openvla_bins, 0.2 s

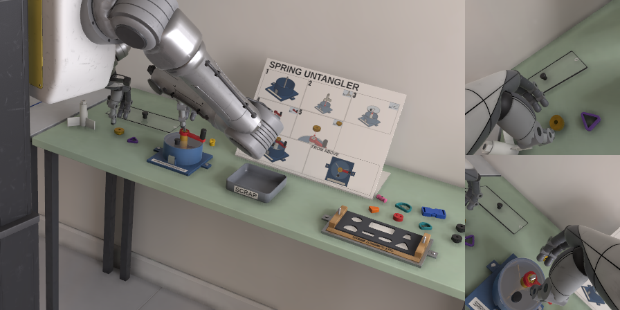R -130 -101 1975, -11 89 44, 28 -40 88, 43, tips 14 21 134, 25 80 135, 6 80 135, -11 43 71. L -338 -114 2105, -11 89 44, -30 39 -87, 39, tips 14 -23 134, 25 -78 135, 6 -78 136, -11 -43 70. Base. Camera 930, 11 -89 -45

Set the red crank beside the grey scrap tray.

128 130 129 128 128 128 106 128 128 128 128 128 128 128 128 128 128 128 128 128 128 128 128 128 128 96 128 128 128 128 128 128 128 128 128 128 128 128 128 128 128
